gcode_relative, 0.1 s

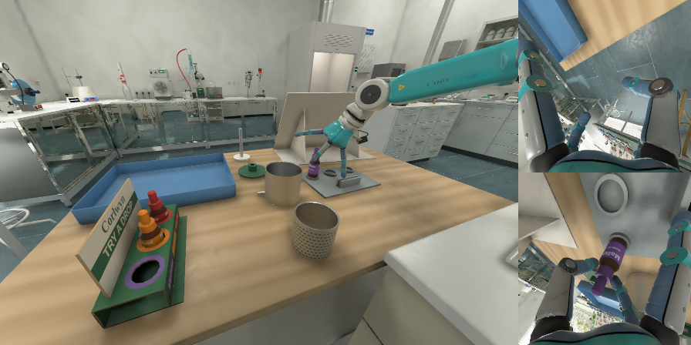R 557 -418 84, 45 27 -85, -51 86 0, 27, tips 0 -20 123, 96 0 108, 0 20 124, -96 0 108. L 438 345 195, 61 -12 -78, -78 -21 -58, 66, tips 0 40 120, 96 0 109, 0 -40 120, -95 0 110. Base. Head -24 27. Camera 160 -37 291, 81 -36 -45, -41 -91 0

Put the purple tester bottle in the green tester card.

T1 G91 G1 X0.0 Y0.0 Z0.0 A0.0 B0.0 C0.0 S6.5
T1 M100 (thumb) 0.0 1.5 0.0
T1 M100 (middle) 0.0 -1.6 -0.4
T2 G91 G1 X0.0 Y0.0 Z0.0 A0.0 B0.0 C0.0 S66.3
